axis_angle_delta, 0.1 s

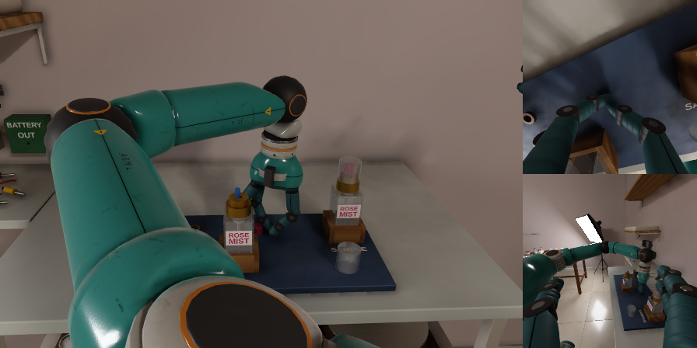R 456 -84 322, -14 99 -7, 99 14 2, 126, tips 0 -75 146, 12 74 147, -12 74 147. L 586 260 30, 1 5 -100, -24 -97 -5, 9, tips 0 6 146, 12 -5 146, -12 -35 147. Base. Camera -45 196 430, 90 12 -42, 14 -99 2

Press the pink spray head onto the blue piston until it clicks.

left gripper: 0.6; thumb: 0.0 -0.1 0.0; index: 0.0 0.1 0.0; middle: 0.0 0.5 0.0
base: 0.0 0.0 0.0
